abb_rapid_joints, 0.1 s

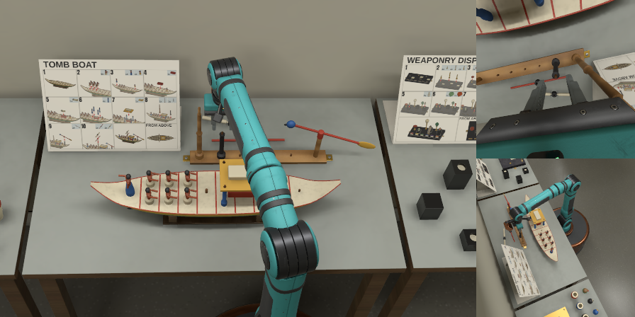R joints -4 -4 97 0 87 14, 618 36 169, 0 0 -100, 17 99 0, 40. Camera -588 331 1696, 57 -17 -81, -22 -97 5
MoveAbsJ [-3.7,-3.8,96.5,0.0,87.2,13.6], vmax, fine, tool0;
g_MoveTo 40.3;

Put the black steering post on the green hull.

MoveAbsJ [-3.7,-3.8,96.9,0.0,86.7,13.8], vmax, fine, tool0;
